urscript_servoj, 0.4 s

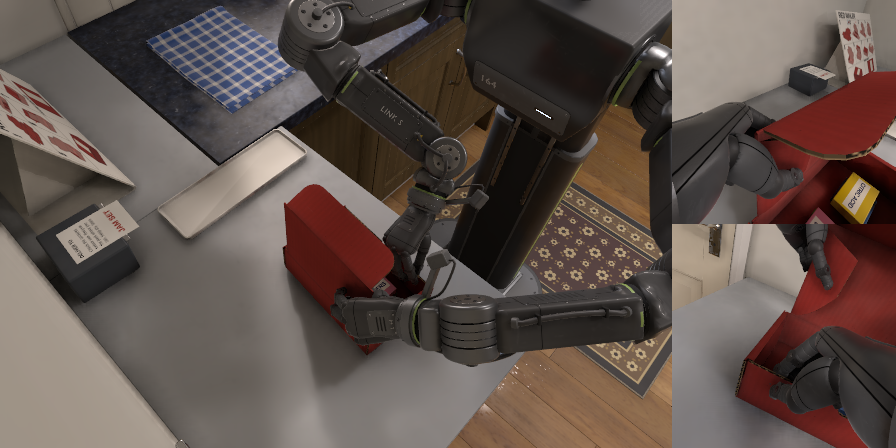R joints 94 16 -114 120 29 -73 134, 462 64 52, 16 36 -92, 99 -9 14, 0, tips 13 34 103, 20 43 106, 5 43 105, -9 36 47, -18 35 43. L joints 82 37 -85 76 124 -45 8, 595 47 138, -35 -62 -70, -87 49 0, 12, tips 13 -26 104, 20 -52 106, 5 -48 103, -8 -35 48, -19 -34 43. Torso joints 749. Base. Camera 886 275 841, -42 -39 -82, -70 71 2
servoj([1.6437, 0.2864, -1.9887, 2.0874, 0.5136, -1.2738, 2.3302]) # right
rq_move(255) # right
set_thumb([0.013, 0.034, 0.103]) # right
set_index([0.020, 0.043, 0.106]) # right
set_middle([0.005, 0.043, 0.105]) # right
set_ring([-0.009, 0.036, 0.047]) # right
set_little([-0.018, 0.035, 0.043]) # right
servoj([1.4375, 0.6453, -1.4903, 1.3339, 2.1632, -0.7913, 0.1429]) # left
rq_move(218) # left
set_thumb([0.013, -0.026, 0.104]) # left
set_index([0.020, -0.052, 0.106]) # left
set_middle([0.005, -0.048, 0.103]) # left
set_ring([-0.008, -0.035, 0.048]) # left
set_little([-0.019, -0.034, 0.043]) # left
set_torso([0.749])
set_base([0.000, 0.000, 0.0000])

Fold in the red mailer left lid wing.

servoj([1.6390, 0.2834, -1.9924, 2.0803, 0.5110, -1.2689, 2.3284]) # right
set_thumb([0.018, 0.071, 0.077]) # right
set_index([0.013, 0.019, 0.092]) # right
set_middle([0.003, 0.024, 0.091]) # right
set_ring([-0.009, 0.035, 0.047]) # right
servoj([1.4339, 0.6693, -1.4852, 1.3522, 2.1657, -0.8010, 0.1375]) # left
rq_move(73) # left
set_thumb([0.012, 0.000, 0.104]) # left
set_index([0.020, -0.077, 0.104]) # left
set_middle([0.005, -0.074, 0.105]) # left
set_ring([-0.008, -0.034, 0.053]) # left
set_little([-0.018, -0.033, 0.046]) # left
set_base([0.000, 0.000, -0.0001])
